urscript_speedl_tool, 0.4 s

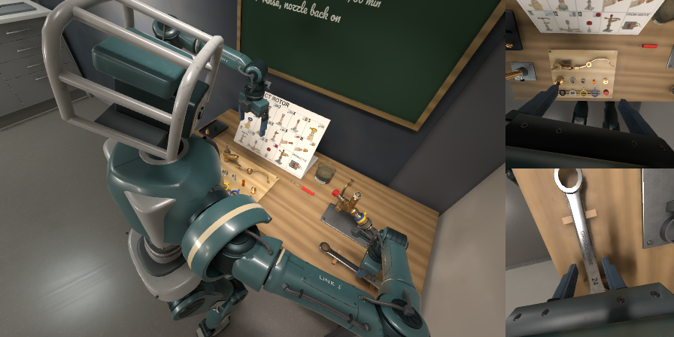R 431 803 301, 1 100 0, 61 -1 79, 45. L 33 548 734, -1 100 0, 65 0 -76, 110. Base. Camera 850, 5 73 68, 100 -7 0

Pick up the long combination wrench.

speedl(in_tool([0.001, 0.001, 0.058, 0.00, 0.00, 0.00]), a=5) # right
rq_move(151) # right
speedl(in_tool([0.000, 0.000, 0.000, 0.00, 0.00, 0.00]), a=5) # left
rq_move(0) # left
set_base([0.000, 0.000, 0.000])
